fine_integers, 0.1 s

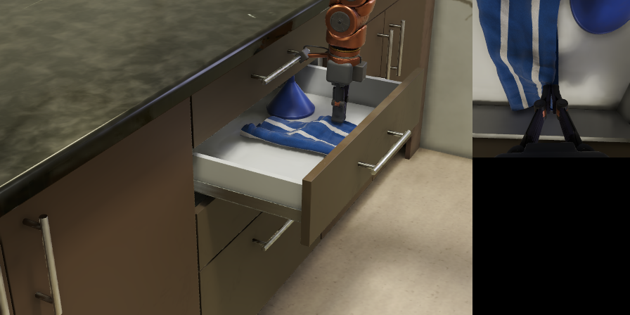R 347 539 54, 2 3 -100, 88 -47 0, 2. Camera -1191 815 779, 88 -3 -47, -4 -100 -2
34679,53853,5356,-26766,-16114,-469,172

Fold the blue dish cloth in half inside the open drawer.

34674,53971,4934,-26759,-16152,-444,0
